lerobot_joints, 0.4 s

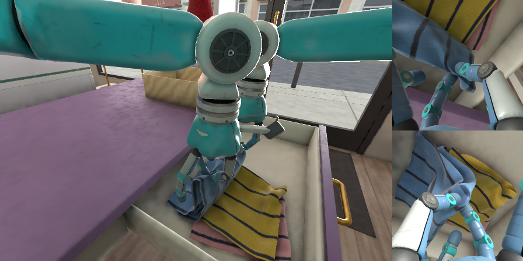R joints 69 30 -70 80 73 -82 -159, 502 -102 812, 2 3 -100, -75 -66 -4, 0, tips 0 -4 121, 95 0 109, 0 9 122, -95 0 109. L joints 76 13 -79 86 72 -85 129, 396 -27 814, 4 3 -100, -75 -66 -5, 0, tips 0 5 121, 93 0 111, 0 -9 122, -64 0 123. Torso joints 425. Base. Head 0 30. Camera 168 0 1043, 87 0 -50, 0 -100 0
{"right_j1.pos": 69.1, "right_j2.pos": 29.7, "right_j3.pos": -69.7, "right_j4.pos": 79.8, "right_j5.pos": 73.1, "right_j6.pos": -82.5, "right_j7.pos": -159.4, "right_grip.pos": 0, "right_thumb_x.pos": 0.0, "right_thumb_y.pos": -4.3, "right_thumb_z.pos": 121.2, "right_index_x.pos": 95.3, "right_index_y.pos": 0.0, "right_index_z.pos": 109.4, "right_middle_x.pos": 0.0, "right_middle_y.pos": 9.1, "right_middle_z.pos": 121.7, "right_ring_x.pos": -94.9, "right_ring_y.pos": 0.0, "right_ring_z.pos": 109.4, "left_j1.pos": 76.1, "left_j2.pos": 13.4, "left_j3.pos": -78.8, "left_j4.pos": 86.3, "left_j5.pos": 71.6, "left_j6.pos": -85.2, "left_j7.pos": 129.0, "left_grip.pos": 0, "left_thumb_x.pos": 0.0, "left_thumb_y.pos": 4.8, "left_thumb_z.pos": 121.4, "left_index_x.pos": 93.3, "left_index_y.pos": 0.0, "left_index_z.pos": 111.0, "left_middle_x.pos": 0.0, "left_middle_y.pos": -8.8, "left_middle_z.pos": 121.6, "left_ring_x.pos": -64.3, "left_ring_y.pos": 0.0, "left_ring_z.pos": 123.0, "t1.pos": 425.3, "forward.pos": 0.0, "left.pos": 0.0, "turn_left.pos": 0.0, "pan.pos": -0.1, "tilt.pos": 29.9}

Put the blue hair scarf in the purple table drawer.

{"right_j1.pos": 68.4, "right_j2.pos": 30.9, "right_j3.pos": -71.9, "right_j4.pos": 80.2, "right_j5.pos": 73.7, "right_j6.pos": -82.2, "right_j7.pos": -159.6, "right_grip.pos": 0, "right_thumb_x.pos": 0.0, "right_thumb_y.pos": 1.9, "right_thumb_z.pos": 116.8, "right_index_x.pos": 95.6, "right_index_y.pos": 0.0, "right_index_z.pos": 109.6, "right_middle_x.pos": 0.0, "right_middle_y.pos": -1.0, "right_middle_z.pos": 116.2, "right_ring_x.pos": -94.2, "right_ring_y.pos": 0.0, "right_ring_z.pos": 110.0, "left_j1.pos": 74.4, "left_j2.pos": 10.8, "left_j3.pos": -79.0, "left_j4.pos": 83.5, "left_j5.pos": 71.3, "left_j6.pos": -83.2, "left_j7.pos": 128.2, "left_grip.pos": 0, "left_thumb_x.pos": 0.0, "left_thumb_y.pos": -2.5, "left_thumb_z.pos": 117.1, "left_index_x.pos": 93.0, "left_index_y.pos": 0.0, "left_index_z.pos": 111.1, "left_middle_x.pos": 0.0, "left_middle_y.pos": 1.2, "left_middle_z.pos": 116.2, "left_ring_x.pos": -64.7, "left_ring_y.pos": 0.0, "left_ring_z.pos": 123.0, "t1.pos": 425.1, "forward.pos": 0.0, "left.pos": 0.0, "turn_left.pos": 0.0, "pan.pos": -0.1, "tilt.pos": 30.0}
